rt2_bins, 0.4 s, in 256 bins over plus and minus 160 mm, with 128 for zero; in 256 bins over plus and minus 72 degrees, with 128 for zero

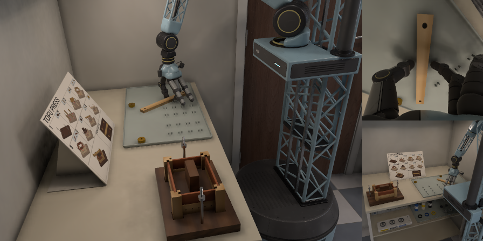R 573 -172 29, 0 0 -100, -54 84 0, 40, tips 0 -33 175, 30 122 160, 0 30 178, -30 125 157. Camera 752 1290 687, -13 -87 -48, -98 18 -4

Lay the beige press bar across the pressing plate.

0 128 128 128 128 128 128 223 128 130 129 128 128 128 128 126 128 128 128 128
